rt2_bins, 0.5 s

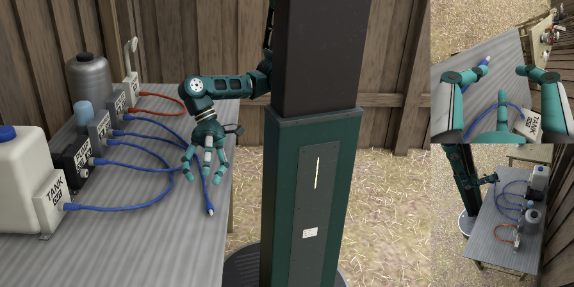R -142 305 94, -75 31 -58, -9 83 55, 58, tips 0 -38 152, 32 18 152, -32 19 153. Base. Camera -1008 478 686, 85 -20 -49, -25 -97 -3

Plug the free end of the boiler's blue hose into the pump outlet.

0 115 121 96 104 113 162 155 128 128 128 128 128 128 128 128 128 128 128 128
